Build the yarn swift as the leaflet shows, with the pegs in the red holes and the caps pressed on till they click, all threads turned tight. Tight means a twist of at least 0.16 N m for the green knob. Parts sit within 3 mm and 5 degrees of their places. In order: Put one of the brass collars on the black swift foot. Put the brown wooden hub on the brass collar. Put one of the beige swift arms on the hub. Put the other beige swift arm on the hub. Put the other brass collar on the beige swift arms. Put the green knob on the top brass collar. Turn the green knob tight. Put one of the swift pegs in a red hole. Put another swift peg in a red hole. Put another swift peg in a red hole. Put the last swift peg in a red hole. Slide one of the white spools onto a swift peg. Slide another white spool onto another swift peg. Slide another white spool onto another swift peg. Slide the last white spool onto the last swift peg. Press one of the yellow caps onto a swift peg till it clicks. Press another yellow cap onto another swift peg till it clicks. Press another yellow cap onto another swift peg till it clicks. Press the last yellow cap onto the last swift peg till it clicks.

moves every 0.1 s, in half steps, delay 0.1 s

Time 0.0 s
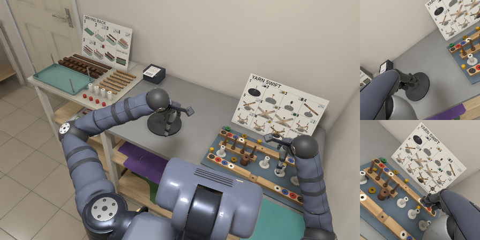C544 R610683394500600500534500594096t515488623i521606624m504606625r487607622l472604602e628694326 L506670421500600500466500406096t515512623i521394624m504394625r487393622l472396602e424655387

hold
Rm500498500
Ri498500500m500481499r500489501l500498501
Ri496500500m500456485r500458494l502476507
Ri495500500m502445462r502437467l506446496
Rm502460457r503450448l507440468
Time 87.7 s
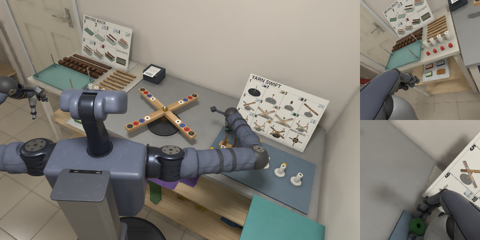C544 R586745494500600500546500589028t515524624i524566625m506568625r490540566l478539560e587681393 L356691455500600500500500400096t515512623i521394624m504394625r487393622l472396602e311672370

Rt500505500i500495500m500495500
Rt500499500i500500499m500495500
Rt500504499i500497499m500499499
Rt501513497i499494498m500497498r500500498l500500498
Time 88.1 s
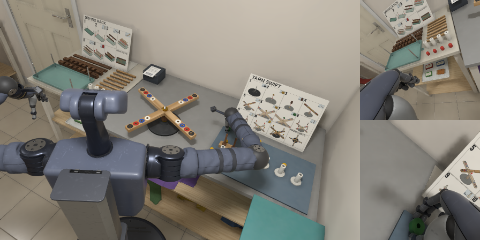C544 R586745494500600500546500589025t515524625i524564625m507564626r490540566l478539560e587681393 L356691455500600500500500400096t515512623i521394624m504394625r487393622l472396602e311672370

Rt502519495i499492498m499495497r500500497l501500497
R498494500t502517496r500500497
R496480500i498491498m500494498r500500497l501501497
R486464501t502516496r500500497
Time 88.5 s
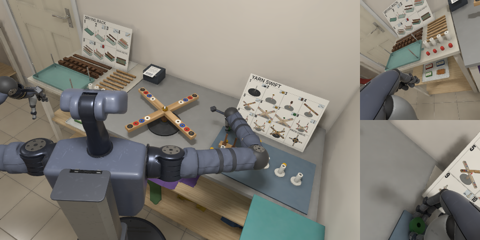C544 R586744494500600500546500589022t515527624i524564625m506564625r490540563l479539557e587681393 L356691455500600500500500400096t515512623i521394624m504394625r487393622l472396602e311672370

R464450505i498490497r500500497l500500498
R444446506498496500500t502516495m500493497r500500497l500500498
R432452507498484500500t502517495l500500498
R424462507500474500500i499490497r500501497l500501498
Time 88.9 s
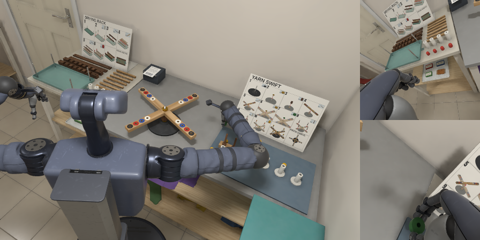C544 R577734495500600500544500590022t515527624i523564626m507564625r490540559l479540554e587680394 L356691455500600500500500400096t515512623i521394624m504394625r487393622l472396602e311672370

R416464507500468500500t502518495l500501498e497492514 Le502500500
R408464506500464502500i499489497m499493498
R402466510500464502500t502519495r499501499l500501499
R398470510500468500500t502519494m499492497
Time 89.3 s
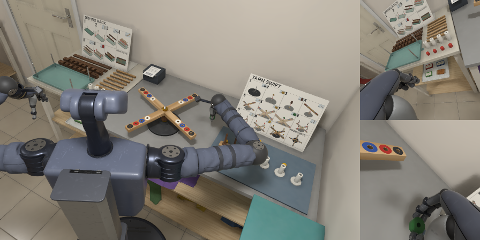C544 R558726496500600500521500598021t515527624i524564626m506564625r490541557l478541552e586679397 L356691455500600500500500400096t515512623i521394624m504394625r487393622l472396602e311672370

R396468510500470500500r500502499
R396470510500470500500t503520494
R396470510500470502500i497488496e482496551
R398470510500470502500m500491497e476492557
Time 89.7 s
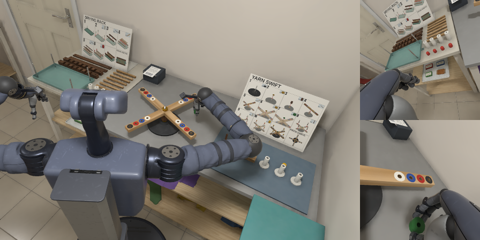C544 R538720498500600500501500600021t515528624i525564626m506564625r490543556l478542551e583680407 L356691455500600500500500400096t515512623i521394624m504394625r487393622l472396602e311672370

R398470510500468500500t503521494
R398472508500466500500
R404474508500466500500
R412478509500468500500
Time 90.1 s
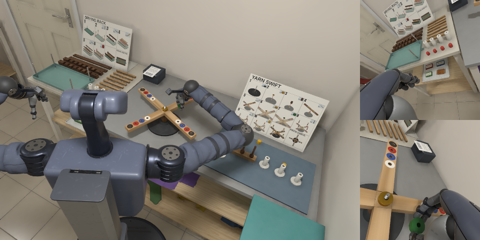C544 R513713500500600500473500596021t515528624i523564626m506563625r490543556l478542551e577679419 L356691455500600500500500400096t515512623i521394624m504394625r487393622l472396602e311672371

R422482507500476502500
R436490506500484502500
R456500504
R474504503e487494516
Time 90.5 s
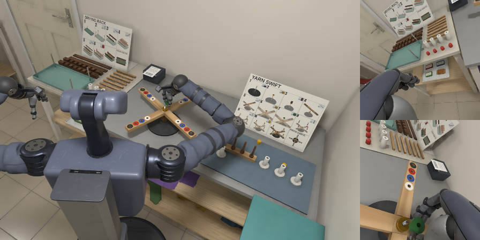C544 R498710502500600500459500591021t515528624i523564626m506564625r490543556l478542551e570679430 L356691455500600500500500400096t515512623i521394624m504394625r487393622l472396602e311672371

hold
R498500500
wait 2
R500502498
R500504496500500502500
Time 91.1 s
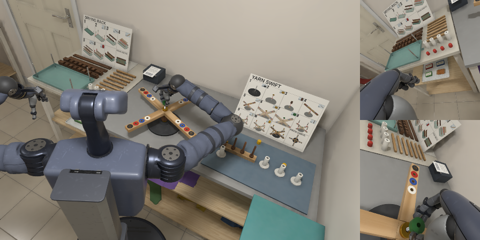C544 R495711502500600500458500591021t515528624i523564626m506563625r490543556l478542551e568678432 L356691455500600500500500400096t515512623i521394624m504394625r487393622l472396602e311672370

R500506496
R500508498498500504500
R500510500
R502508502
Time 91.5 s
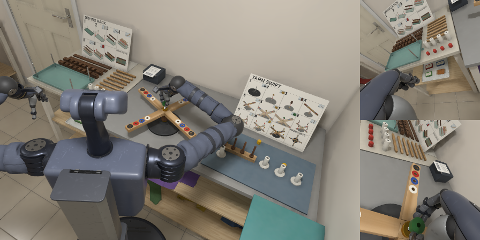C544 R495712501498600499458500591021t515528624i523564626m506563625r490543556l478542551e569679431 L356691455500600500500500400096t515512623i521394624m504394625r487393622l472396602e311672370

R502508502
R502508502
R500508500
R500510500t502521493
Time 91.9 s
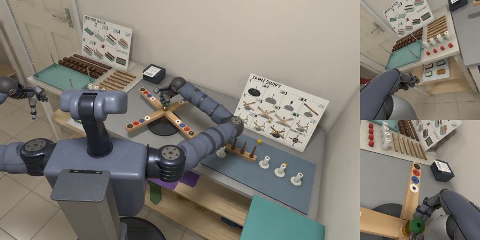C544 R495714502497600499458500591021t515528624i523564626m506564625r490543556l478542551e569680431 L356691455500600500500500400096t515512623i521394624m504394625r487393622l472396602e311672370

R500510500
R500510500
R500508500
hold
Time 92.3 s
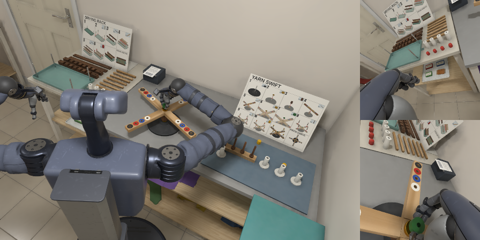C544 R495716502497600499458500591021t515528624i523564626m506564625r490543556l478542551e569681431 L356691455500600500500500400096t515512623i521394624m504394625r487393622l472396602e311672370

hold
R500502500500508500500
R500502500500516500500
R500504500500524496500
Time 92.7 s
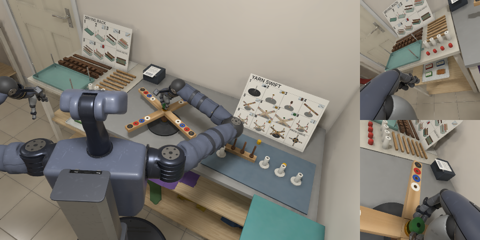C544 R495716502497600500460499592021t515528624i523564626m506563625r490543556l478542551e569681431 L356691455500600500500500400096t515512623i521394624m504394625r487393622l472396602e311672370

R500504500500532494500
R500504500498544496500
R500504500498556498500
R500504500500568498500
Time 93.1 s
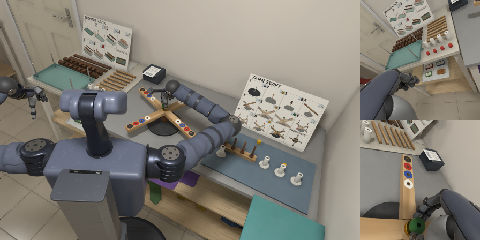C544 R495716502499600500483500599021t514528624i523564626m506564625r490543556l478542551e566680434 L356691455500600500500500400096t515512623i521394624m504394625r487393622l472396602e311672370

R500504500500578498500e454488544
R500504500498582500500
R500504500498582500500t502516495i499491497m500494497
R500504498498574498500t501505499i500497499m500498499e444486542
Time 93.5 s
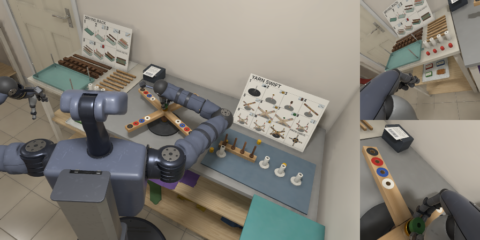C544 R495716502499600500537500593021t514528624i523563625m506563625r490543556l478542551e558679442 L356691455500600500500500400096t515512623i521394624m504394625r487393622l472396602e311672371

R500502498500556498500t500499500i500501500m500501500e457464528
R500502500500506498500t501498500i499502500m500502500e496458502
R500502500498452500500t501497500i499504500m500503500
R502500498498418500500t501496500i500504500m500504500
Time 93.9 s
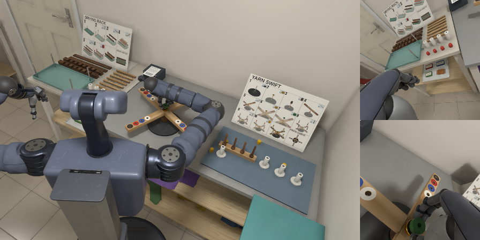C544 R495717502500600500566500575025t513525624i524565625m506565625r490543556l478542551e551673447 L356691455500600500500500400096t515512623i521394624m504394625r487393622l472396602e311672370

R502498498500402500500t501495500i500507500m500507500r500500503l501498502
R500498500500398502500t501497500r500499504l501497503
R500500500500398502500i500503500r500498507l500498505
R500498500502402502500m500501500
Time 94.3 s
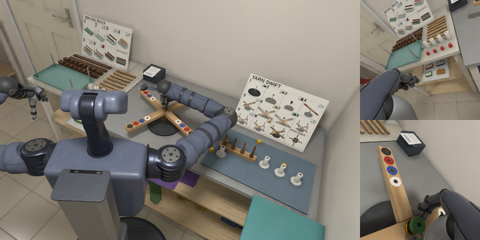C544 R495717502501600499513501599035t515521624i523571625m506571625r490543558l479540552e564675437 L356691455500600500500500400096t515512623i521394624m504394625r487393622l472396602e311672370

R500498500502408502500r499500503l500500502
R502498502500412502500r500500502l501500502
R502498502500412502500r500500502
R500500502500410502500t500505500i500495500m500496500r500499502l500500503
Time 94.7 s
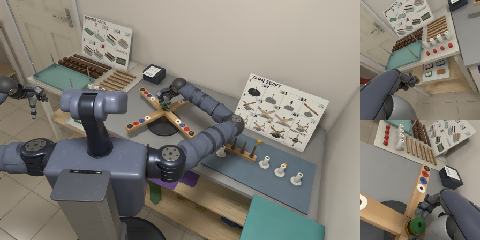C544 R495717502501600500445501583037t515521624i523573625m506573625r490541563l478539556e569678431 L356691455500600500500500400096t515512623i521394624m504394625r487393622l472396602e311672370

R500500500500406502500l500500502
R500500500500406500500i500495500m500496500
R498500500500412500500t500504500i500496500m500496500e452504546
R498498500500442500500i500498500m500499500
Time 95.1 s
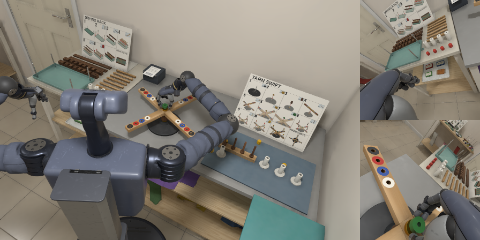C544 R495717502500600500405500530029t515525624i523568626m506570625r490540566l479539559e564682437 L356691455500600500500500400096t515512623i521394624m504394625r487393622l472396602e311672370

R500498500500506500500t501510498i500495499m500496499r500500498l500501498
R500500500500560500500t501517495i499492498m500494498r500500497l501500497
R502500498502586500500t501520494i499492497m500493497r500500497l501500497
R500498498502594500500i499490497m500493498r500500497l501501498
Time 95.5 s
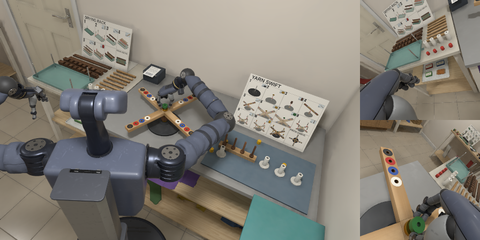C544 R495717502500600499402501518023t514527624i524565625m506565624r490540564l479539558e563681437 L356691455500600500500500400096t515512623i521394624m504394625r487393622l472396602e311672370

R498498500500592500500t503515496i499490497m500494498r500500497l501500498e529472469
R498498500500590500500r500500497l500500498
R498498500500590500500t504514496i498492498r500500497l500500498e502494498 Le500500502
R498498500500590500500t504512497i498494499m500496499r500501497l500500498
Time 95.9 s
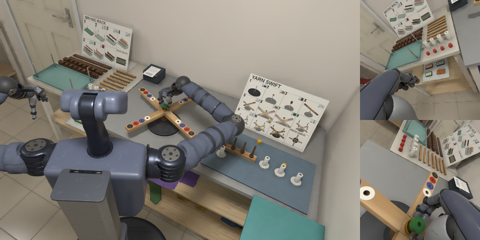C544 R495717502501600499435501576022t514528624i524564625m506565624r490540560l479539555e569677430 L356691455500600500500500400096t515512623i521394624m504394625r487393622l472396602e311672370

R498498500500594500500t504510498i499495499l500501498
R498498500500598500500t503509498m500497499r500501498l500501498
R498500502500602498500t503508498m500498499
R498500502500604498500t503506499i499496499e432488561
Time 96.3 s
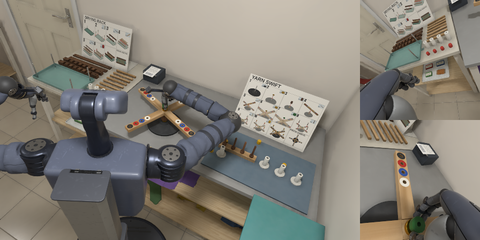C544 R495717502499600499490500600023t515528624i524565626m507565625r490541558l479540552e565676435 L356691455500600500500500400096t515512623i521394624m504394625r487393622l472396602e311672370

R498498502500598498500t501503500i500498500m500499500
R498498500498586498500t500501500i500501500m500500501r500500501l500500501e430478549
R500500500498540498500t500499500i500502500m500502500e467468521
R502500498498476498500t500497500i500504500m500502500
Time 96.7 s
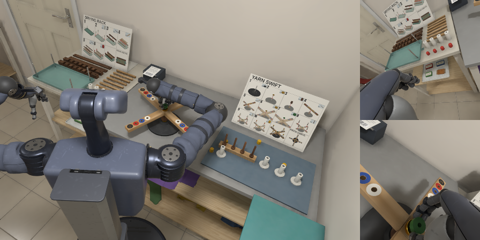C544 R495717502499600500565500576024t515527624i524564626m507566625r490541557l478541552e551674447 L356691455500600500500500400096t515512623i521394624m504394625r487393622l472396602e311672370

R502500498498430500500t500496500i500505500m500504499
R504500498500408500500t500495500i500507500m500505500r500500502l500500501
R502500498500398500500i500505500l501498503
R500500500500396500500r499501504l501498503
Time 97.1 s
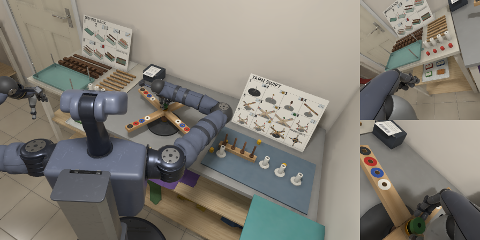C544 R495717502500600500530500595033t514523624i524570625m507570625r490541558l478541553e559672441 L356691455500600500500500400096t515512623i521394624m504394625r487393622l472396602e311673371

R500500500500400500500r500500504l501498503
R502500500500406502500l500500502
R502500500500410502500r500500502l500500502
R502500502500410502500r500500502
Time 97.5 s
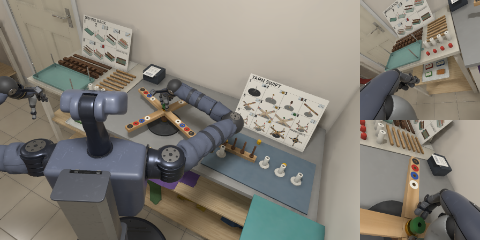C544 R495717502501600499458501591037t514521624i524573626m507572625r490541563l479538557e569676431 L356691455500600500500500400096t515512623i521394624m504394625r487393622l472396602e311673371

R500500502500410502500t501505500i500495500m500496500r500499503l500500502
R498500502500408502500
R500500500500406502500t500505500i500494500m500496500e465510539
R500500500500410500500t500501500i500499500m499500500
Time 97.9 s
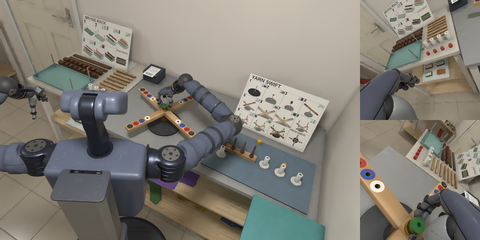C544 R495717502501600500410501544030t515524624i524569626m507569625r490540566l479539559e567679433 L356691455500600500500500400096t515512623i521394624m504394625r487393622l472396602e311673371

R500498500500424500500t500507498i499496499m500497499r500500499
R500500500500478500500t501515496i499492498m500493498r500500497l501501498
R500500500500540500500t502521494i499489497m500490497
R500500498500580500500r500500497l501501497
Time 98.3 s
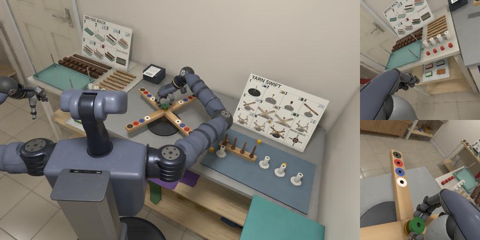C544 R495717502500600500400500499023t516527624i524566625m506566624r490540565l479539559e560681440 L356691455500600500500500400096t515512623i521394624m504394625r487393622l472396602e311672371

R500500498500594500500t502520494r500500497e546478454
R500500500502594500500t502515496i498492498m500493498l500500498
R498500500502592500500t503515496r500500497l500500498
R498500500500590500500t503513496i498494498m500494498l500500498
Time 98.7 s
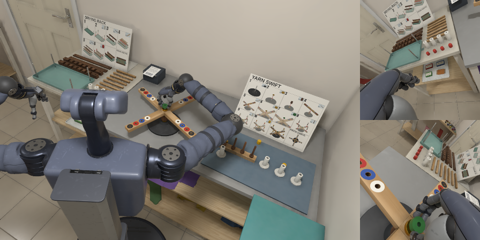C544 R495717502501600500419501559021t514529624i524565625m506565624r491540561l479540555e568677432 L356691455500600500500500400096t515512623i521394624m504394625r487393622l472396602e311672370

R500500500500588500500t503511497i499495499m500496499r500500497l500501498e494502510
R500500500500590500500t502508498i499496499m500497499l500501498
R498500500500598500500r499501498l500501498
R498500500500602498500t502507498
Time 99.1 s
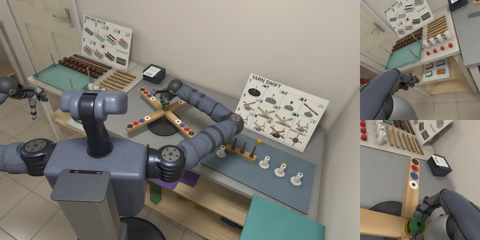C544 R495717502500600500465500594022t515528624i524566625m506566625r491540559l479540553e568676432 L356691455500600500500500400096t515512623i521394624m504394625r487393622l472396602e311672371

R498500500500602498500i499496499l500501499e438480558
R500500502500600498500t501505499i499497499m500498499
R500500500500592498500t500501500i500499500m500499500l500500501e432484551
R500500500498574498500t500499500i500501500m500501500l500499501e440474540
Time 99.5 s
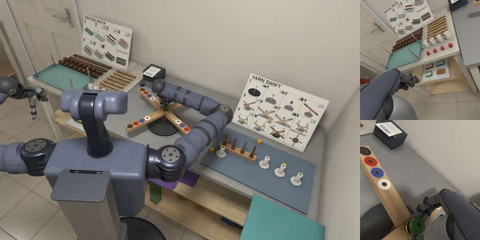C544 R495717502499600500546500589023t515527624i524565625m506566624r490541557l478542551e556674443 L356691455500600500500500400096t515512623i521394624m504394625r487393622l472396602e311672371

R500500500498540498500t501498500i500503500m500503500
Rt501497500i500504500m500504500
Rt501496500i500505500m500505500r500499501
Rt500496500i500504500r501498503l501499503
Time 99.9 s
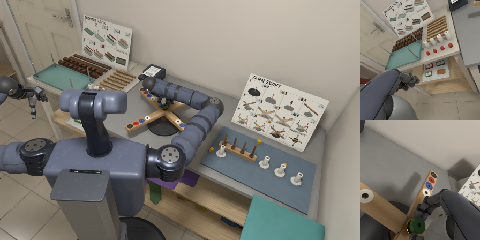C544 R495717502500600500573500568029t515525624i524568625m507569625r490541557l478541552e548671448 L356691455500600500500500400096t515512623i521394624m504394625r487393622l472396602e311672370

Rr500499506
R498498500500490500500r500500505
R500500500500462500500i500501500l500500502
R502500500500434500500r500500502e551494464
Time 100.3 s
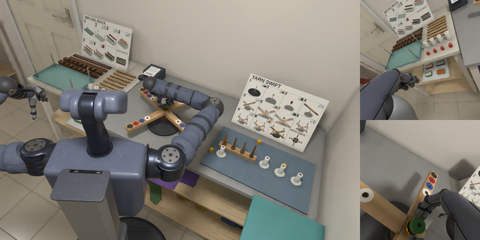C544 R495717502500600500571500570036t514521624i524572625m507572625r490539562l479540555e549671448 L356691455500600500500500400096t515512623i521394624m504394625r487393622l472396602e311672370

R502500498500412500500r500500502l500500502
R502498498500402502500
R500500498500398502500r500501501l500500502
R500500500500398500500r500501501e552510448
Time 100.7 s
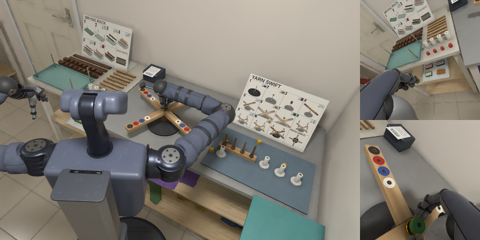C544 R495717502500600500519500598036t514521624i524573625m507572625r490539565l478540557e561671439 L356691455500600500500500400096t515512623i521394624m504394625r487393622l472396602e311672371

R500498500500404502500
R502498500500408502500
R502500502500412502500l501499501
R500500502500414502500
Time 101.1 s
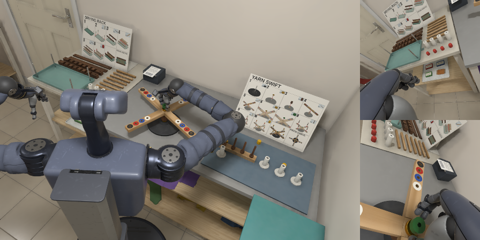C544 R495717502501600499449501586036t514521624i524573625m507572625r490540566l478540559e569673431 L356691455500600500500500400096t515512623i521394624m504394625r487393622l472396602e311672370

R498500502500412502500t501504500i500496500m500496500
R500500500500410502500
R500500500500410502500t500504500i500496500m500496500e462510541
R500500500500414500500t500503500i500496500m500496500
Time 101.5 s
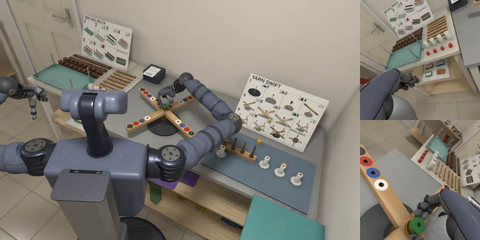C544 R495717502501600500407501537031t515524624i524570625m507569625r490540566l479539560e566678434 L356691455500600500500500400096t515512623i521394624m504394625r487393622l472396602e311672370

R500498502500444500500t500501500i500499500m500500501
R500500500500506500500t500504500i500498500m500499500
R500500498500558500500t501512497i499494498m500495498r500500497l500500498
R502500496500584500500t502520494i499491497m499491496l501500497
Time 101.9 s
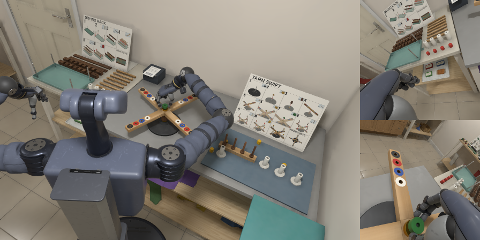C544 R495717502500600499400500504027t515526624i524567625m507567625r490540566l479539560e561679439 L356691455500600500500500400096t515512623i521394624m504394625r487393622l472396602e311672370

R500500498502590500500t503520494i499491498m499492497r500500497
R498498500502590500500i499490498m500492498r500500497l501501497e527472469
R496498500500588500500m500492498r500500497
R498500498500588500500t504516495i498491497m500494498r500500497l500500498
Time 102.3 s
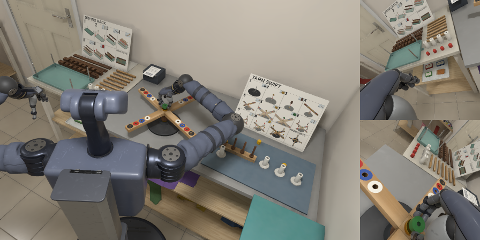C544 R495717502501600499422501563020t513529623i524565625m506564624r490540562l479539556e569675431 L356691455500600500500500400096t515512623i521394624m504394625r487393622l472396602e311672370

R498500498502588500500t505513496i499494498m500495498r500500497l500500498
R498500500502592500500t504509498i499496499m500497499l500500498
R496498500500598498500t504507498i499496499m500498499r500501497l500501498
R496498500500602498500
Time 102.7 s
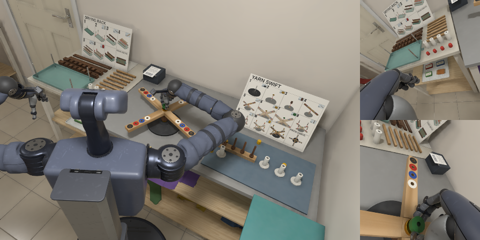C544 R495717502500600499477501597021t514529624i524565625m506564624r490540559l479540553e568672432 L356691455500600500500500400096t515512623i521394624m504394625r487393622l472396602e311672370

R496500502502604498500t503506499l500501499
R498498502502598498500t502504500i500498500m500499500
R498498502500588498500t500501500i501500500m500500501r500500501l500500501e432488549
R498500502500552498500t500499500i500502500m500502500l500499501e455472528
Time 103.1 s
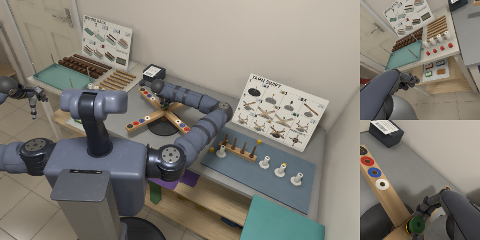C544 R495717502500600500550500587023t514528624i523566625m506565624r490541557l479541552e555671444 L356691455500600500500500400096t515512623i521394624m504394625r487393622l472396602e311672370

R498500502500490498500t501498500i500503500m500503500
R500500500500438500500t501497500i500505500m500504500
R504500498500410500500t501496500i500505500m500505500r500499502l501500501
R502498498500400500500t501496500m500505500r500498503l501499502
